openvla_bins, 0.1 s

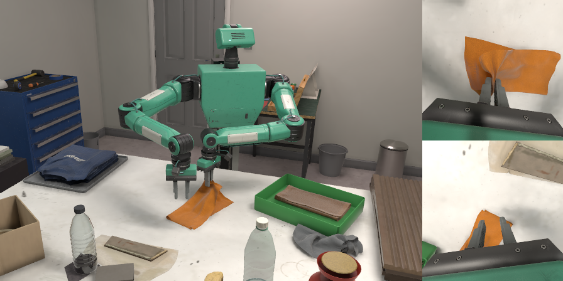R -111 207 1484, -2 93 36, -100 0 -5, 30. L -11 185 1716, -2 94 35, -61 26 -75, 8. Base. Camera 1687, 2 -94 -35

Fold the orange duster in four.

128 128 128 128 128 128 69 130 131 132 128 128 128 13 128 128 128
